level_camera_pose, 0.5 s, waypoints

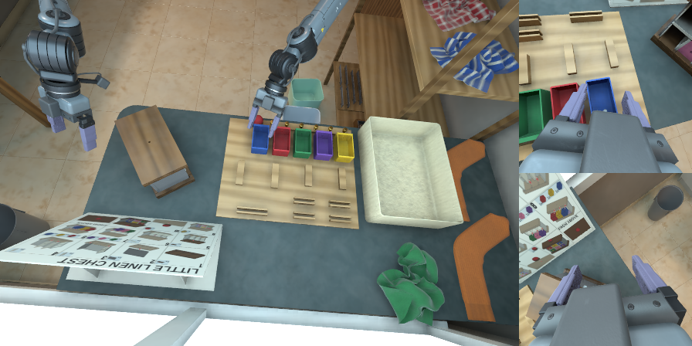R -438 577 326, -23 88 -42, -87 0 49, 94. L 53 697 445, -27 77 -58, -91 0 42, 66. Base. Camera 796, 6 92 38, 100 -7 0
R390644332477588458413500549094 L513674361473577442409500542066 B500500500

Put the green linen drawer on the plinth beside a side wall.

L552679370495577436400500508066
